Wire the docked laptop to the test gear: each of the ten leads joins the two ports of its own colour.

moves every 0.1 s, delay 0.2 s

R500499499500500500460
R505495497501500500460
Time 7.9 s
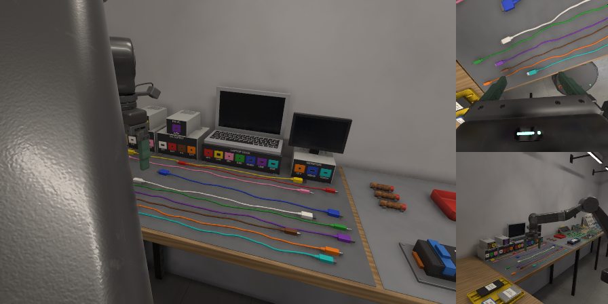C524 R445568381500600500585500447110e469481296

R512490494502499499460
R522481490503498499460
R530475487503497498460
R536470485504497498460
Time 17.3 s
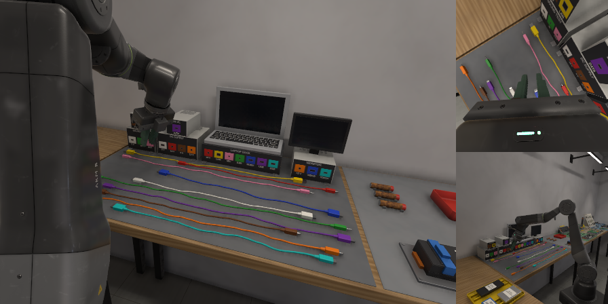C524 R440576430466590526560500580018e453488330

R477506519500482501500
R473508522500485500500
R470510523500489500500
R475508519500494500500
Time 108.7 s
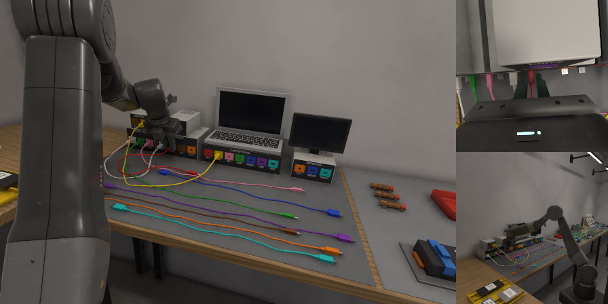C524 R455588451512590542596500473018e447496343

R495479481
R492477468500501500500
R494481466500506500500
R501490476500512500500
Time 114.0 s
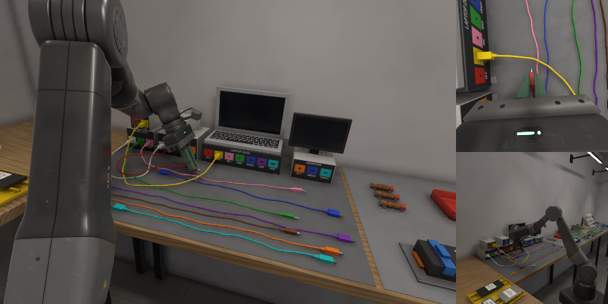C524 R480588421543590491481499402010e450496344

R502489502500482500500
R503495503500481500500
R503497503500481500500
R503497502501481500500
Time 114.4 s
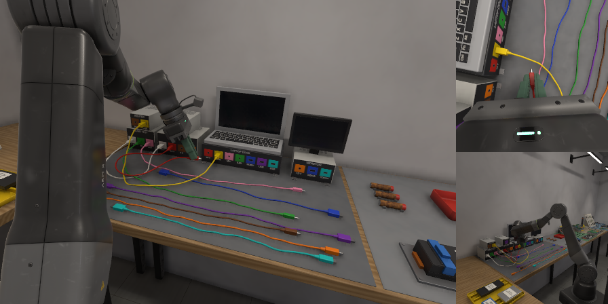C524 R481582422543590501505499400010e451493338

R503498502501481500500
R503498502500481500500
R503498503500482500500
R503497503501482500500
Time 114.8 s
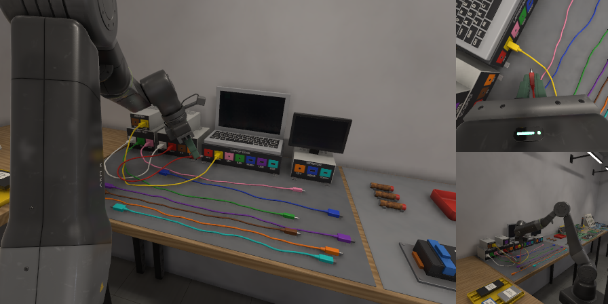C524 R482581424541590516537500407010e453489332

R503497502501481500500
R503498502500481500500
R503497502500481500500
R503498502500481500500
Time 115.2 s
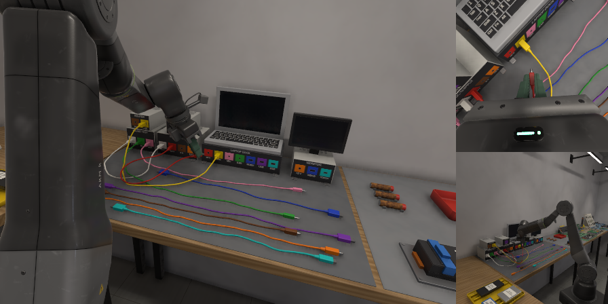C524 R483581426535590526559500419010e454488329

R502498503500481500500
R503497503500481500500
R503498503500482500500
R503501505500482500500
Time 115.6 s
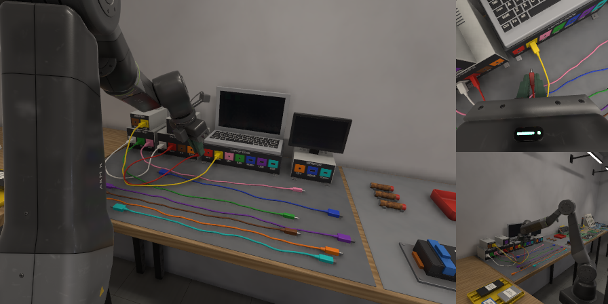C524 R484580427525590535582500442010e456486325

R504506509500481500500
R506514514500483500500
R507519517500487500500
R506514518500493500500
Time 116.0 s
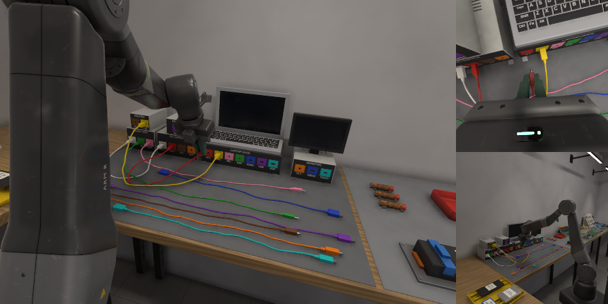C524 R486583432515590541594500466010e459488328

R505506515500497500500
R503500508
hold
hold
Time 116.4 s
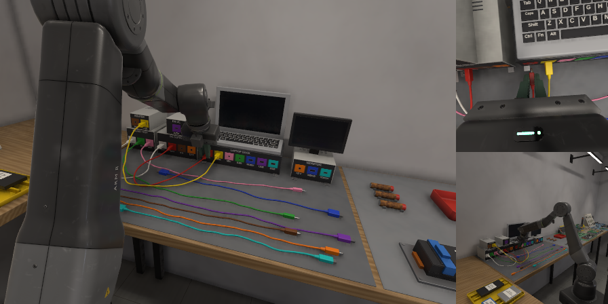C524 R488588439512590541596500473010e460491335

hold
R501500503
R502499507
R503499508
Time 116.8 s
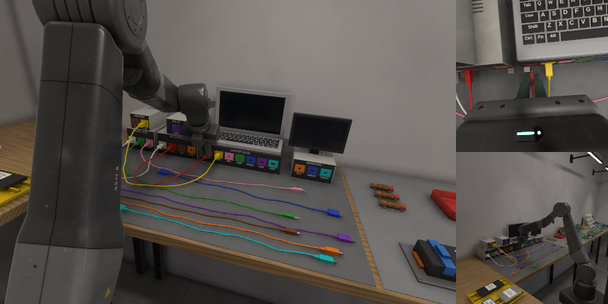C524 R488587439512590542596500473010e460491335

R503499507
R502499505
hold
hold
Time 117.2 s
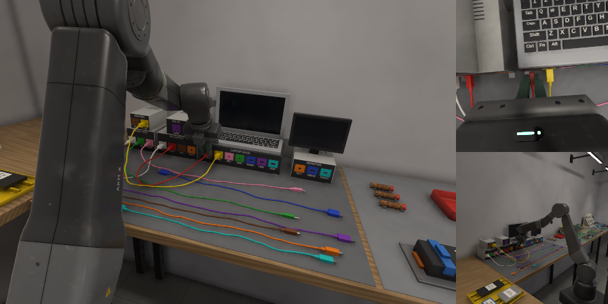C524 R489587442512591541596500473010e461493338

hold
R503499504
R503499507
R504499509
R504499508
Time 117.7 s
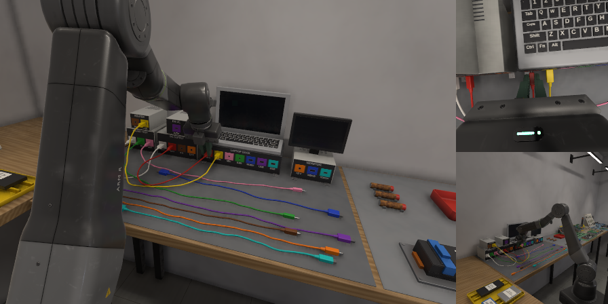C524 R489587442511591541596500474010e461493339

R504499509
hold
hold
R502499503
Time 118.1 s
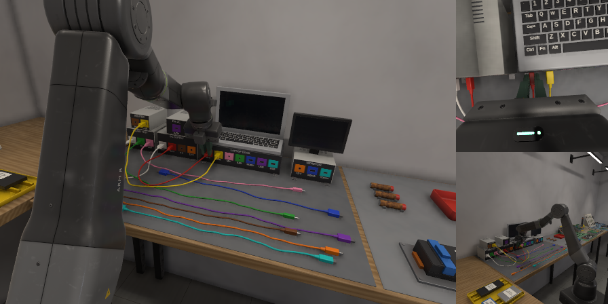C524 R489587443511591539596500473010e461494340

R501500499
R500499498
R501499498
hold
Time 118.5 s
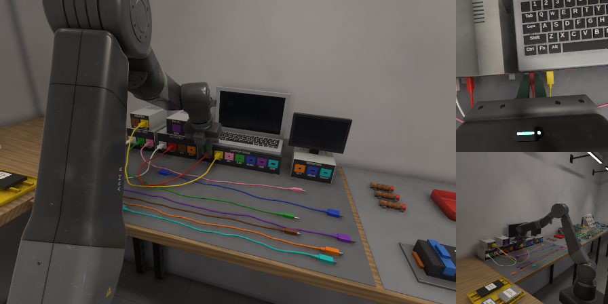C524 R489587443512590541596500473010e461493339

hold
R501499498500500500510
R501499498500500500508
hold
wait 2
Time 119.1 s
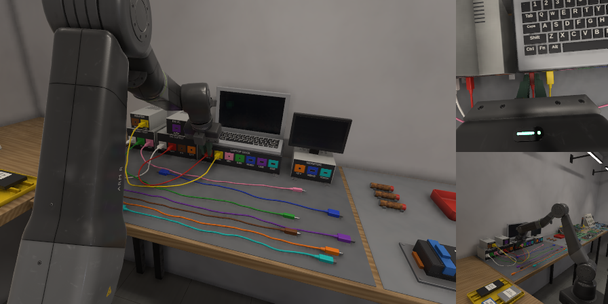C524 R489587443511590542596500474018e461493338

hold
R499495496
R497487492
R495480483
R492478471
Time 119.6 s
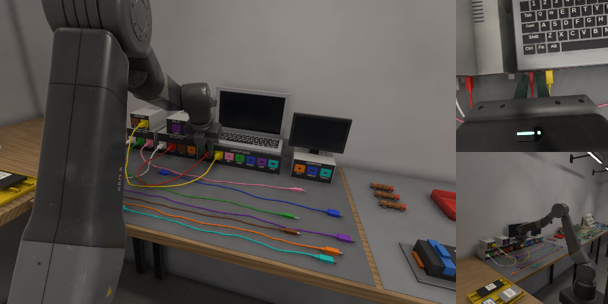C524 R489587442512590541596500474018e461492338

R498481466500504500500
R511489470500511500500
R524496477500515500500
R530500484500517500500
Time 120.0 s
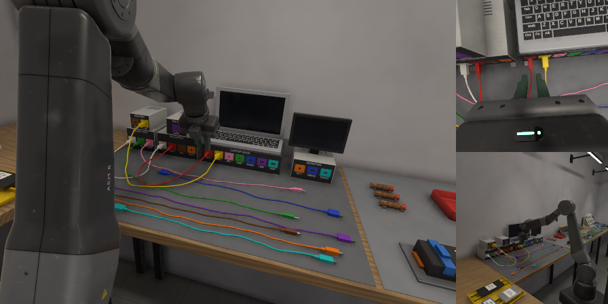C524 R487578431513590541596500471018e460487326

R533500487500518500500
R533501488500518500500
R533501488500518500500
R532501488500518500500
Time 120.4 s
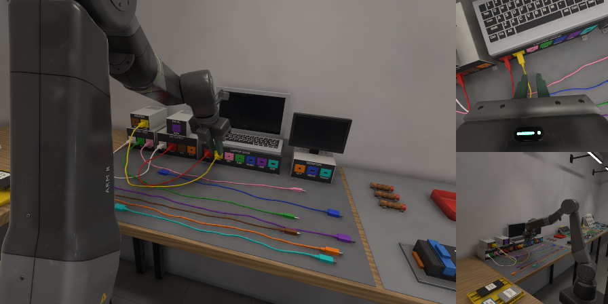C524 R501578423524590536584500446018e462486323

R532500488500518500500
R533500488500517500500
R533501488500517499500
R533501488500518499500
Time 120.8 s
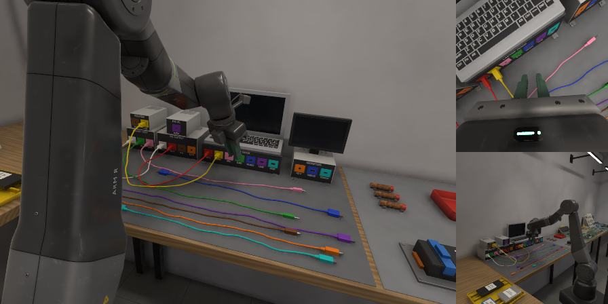C524 R514578419531590530568500427018e465486325

R532500488500518500500
R532500488500518500500
R532500488500518499500
R532501488500517500500
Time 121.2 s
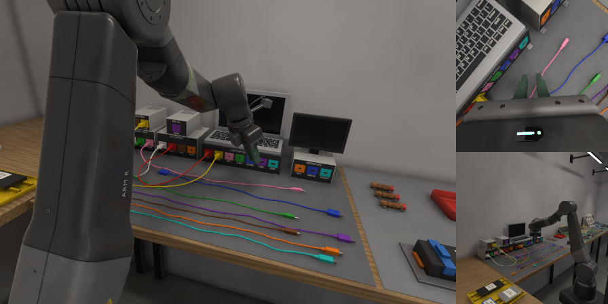C524 R530579414539590519544500410018e471489329

R532501488500517500500
R532502487500518499500
R531504488500517499500
R528505489500516500500
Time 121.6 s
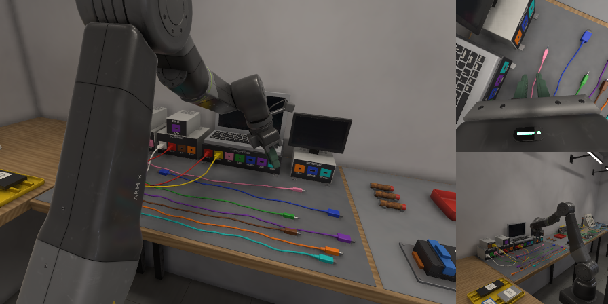C524 R543580411542590509521500402018e475491332

R523505491500513500500
R516504494500509500500
R509502496500506500500
hold
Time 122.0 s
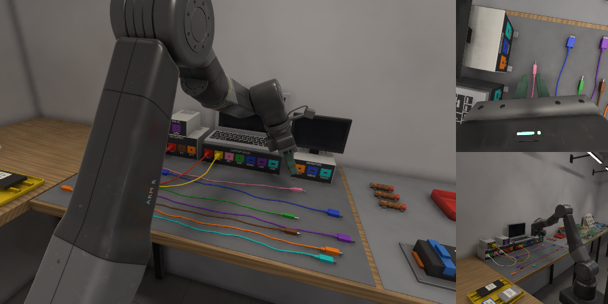C524 R557582406543590498496500400018e482496338

hold
hold
hold
hold
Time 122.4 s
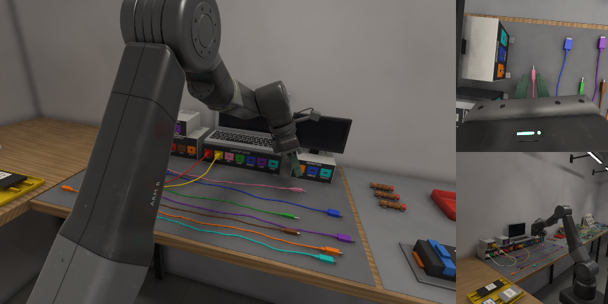C524 R558583406543590497492500400018e483496338

R499499500
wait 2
R499500499
hold
R499500499
R501507498500503500500
R502516497500506500500
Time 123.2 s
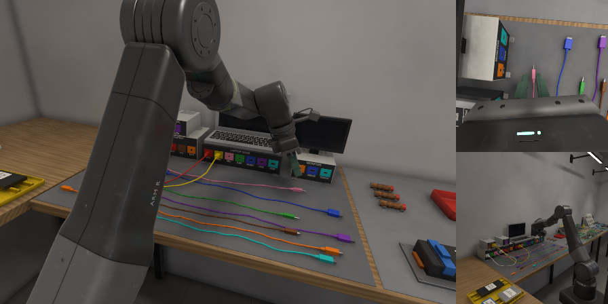C524 R558583406543590497492500400018e483496338

R503523497500506500500
R504525497500504500500
R503521498
R501515498
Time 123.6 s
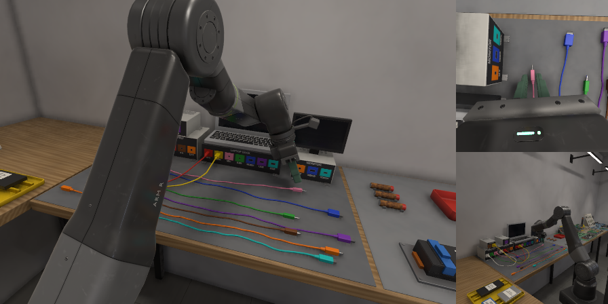C524 R559591405543590493485500401018e485499342

R499507499
hold
hold
R500499499500500500482
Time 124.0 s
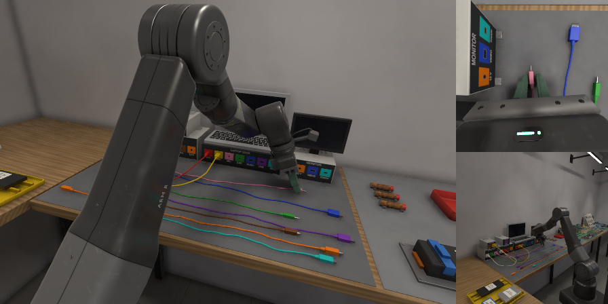C524 R559596405543590493484500401018e486500344

hold
hold
hold
hold
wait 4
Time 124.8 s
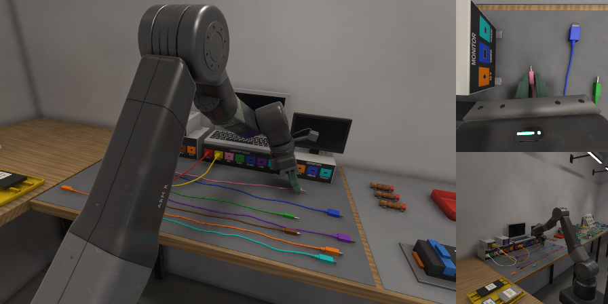C524 R560596405542590493484500401009e486500344

hold
R500489500500497499500
R499477500500493499500
R494469501500488500500
R489468502500484500500
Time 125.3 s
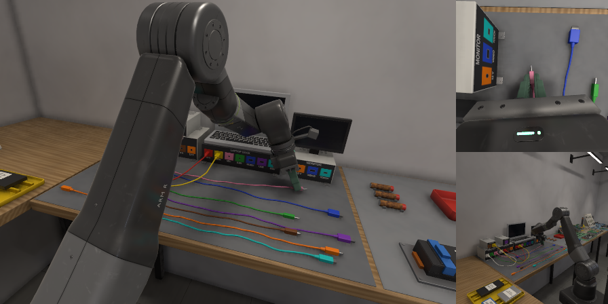C524 R559592405544590495489500401009e485498341

R481477505500482500500
R473489508500482500500
R469496510500481500500
R469498510500481501500
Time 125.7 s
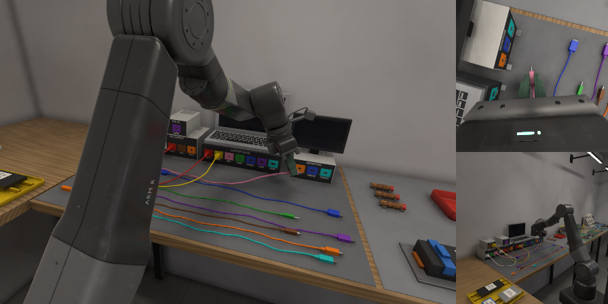C524 R552582407543590506515500401009e479493334

R469498509500481501500
R469498510501481500500
R468498510501481500500
R468497509500481501500
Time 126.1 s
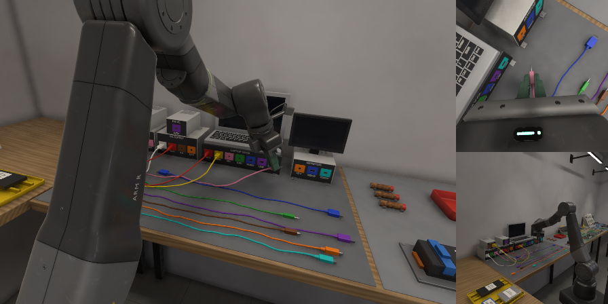C524 R538582412540590519543500410009e473489329

R469497509500481500500
R469497510500481500500
R468498509500481500500
R468498509500481501500
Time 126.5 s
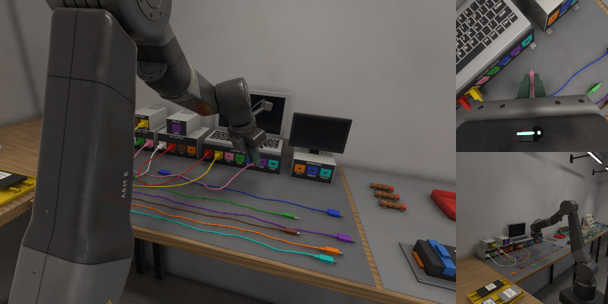C524 R526581415534590528565500424009e469487326

R469497509500481501500
R470498510500481500500
R472502511500481500500
R476506513500482501500
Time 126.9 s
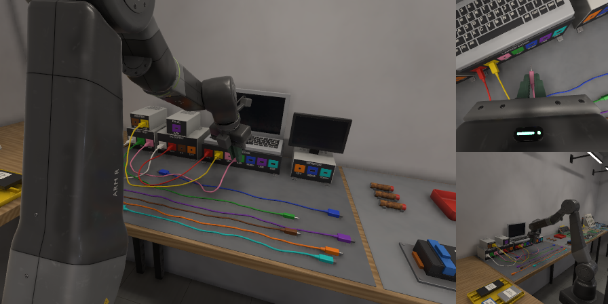C524 R510580420523590537586499449009e465485322

R488515517501484501500
R500521520501488500500
R505517518500493500500
R505506515500497500500
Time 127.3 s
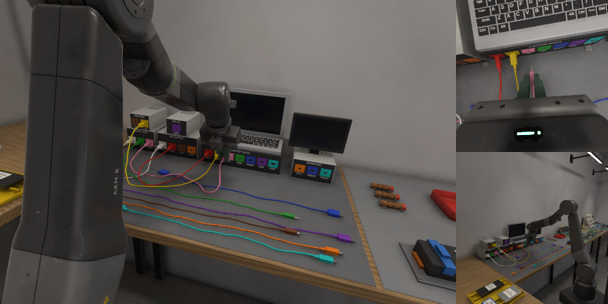C524 R504585426513590541595500469009e465487326

R503500508
hold
hold
hold
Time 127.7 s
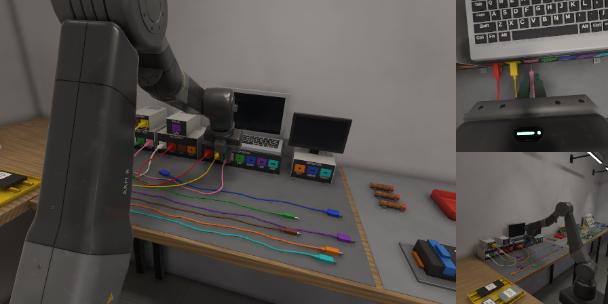C524 R505588432511590542596500473009e467490333

hold
hold
R501499498
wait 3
R501499503
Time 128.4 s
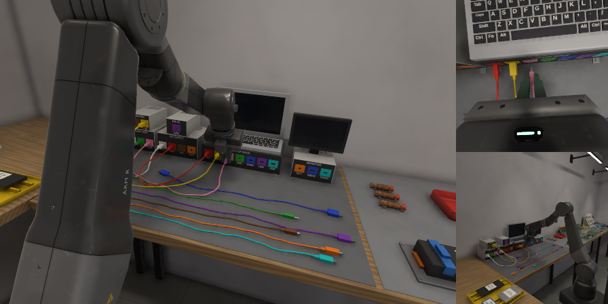C524 R506588432512590542596500473009e467490333

R502499507
R503500509
R503499507
R502499504
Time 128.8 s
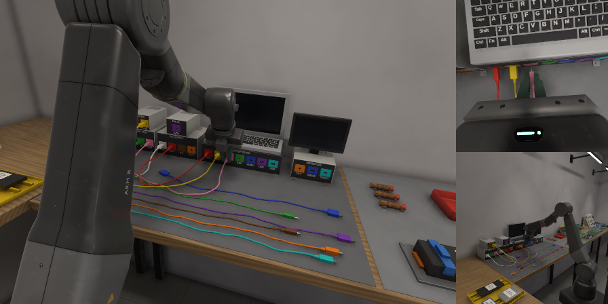C524 R506588434511590542596500473009e468491335

hold
hold
R502499504
R503499508
R504499510
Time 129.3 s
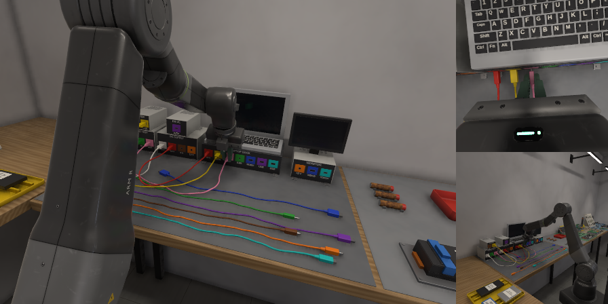C524 R507588435511590541596500473009e468492336

R504499511
hold
hold
R502500503
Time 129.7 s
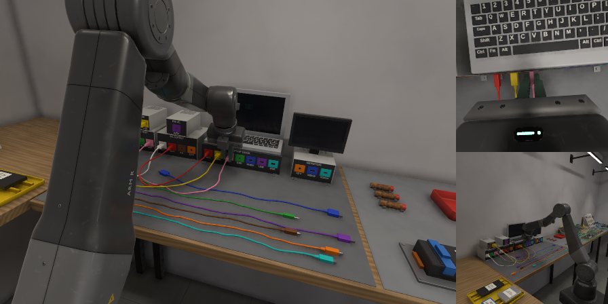C524 R507588437511591540596500473009e468493338

R500500498
R500499497
hold
R500499498
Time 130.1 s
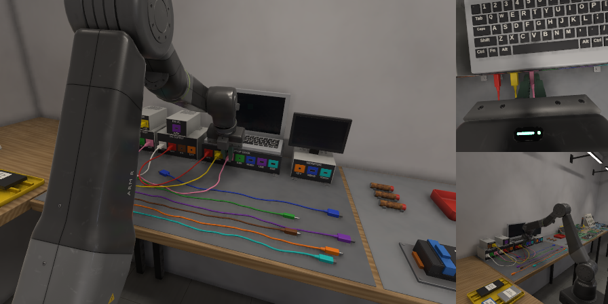C524 R507588437511590542596500473009e468492337

hold
R500499498500500500510
R500499498500500500508
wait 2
R500497498
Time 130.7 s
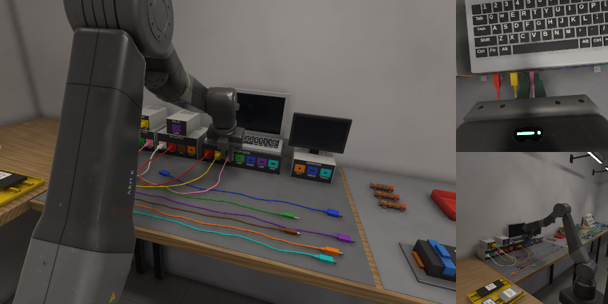C524 R507588437511590542596500473016e468492337

R498491495
R496483488
R493479476
R492478466500502500500
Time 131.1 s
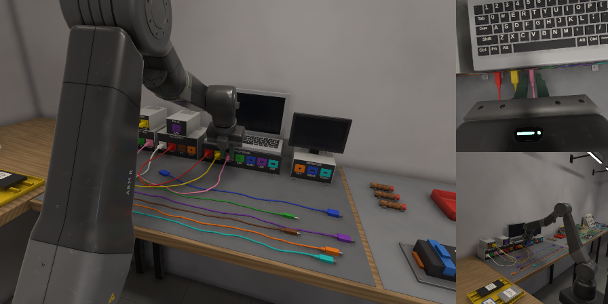C524 R506585434511590542596500473017e467490333

R499485465500508500500
R508493468500513500500
R514499473500517500500
R515500477500518500500
